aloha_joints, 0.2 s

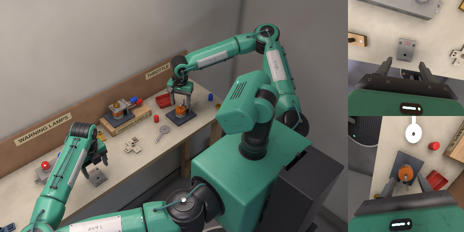R joints 118 37 -117 105 -71 75 120, 564 -171 86, 0 0 -100, 86 52 0, 64. L joints 85 63 -78 116 91 -97 55, 514 315 68, 1 -1 -100, 4 -100 1, 76. Torso joints 558. Base. Camera -247 549 1041, 55 -46 -69, -66 -75 -2
[1.485, 1.093, -1.353, 2.016, 1.596, -1.701, 0.964, 0.69, 2.052, 0.645, -2.045, 1.839, -1.244, 1.316, 2.088, 0.58, 0.558, 0.000, 0.000, 0.000]

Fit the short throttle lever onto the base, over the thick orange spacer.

[1.484, 1.094, -1.353, 2.015, 1.596, -1.700, 0.964, 0.69, 2.095, 0.630, -1.989, 1.816, -1.186, 1.391, 2.002, 0.58, 0.558, 0.000, 0.000, 0.000]
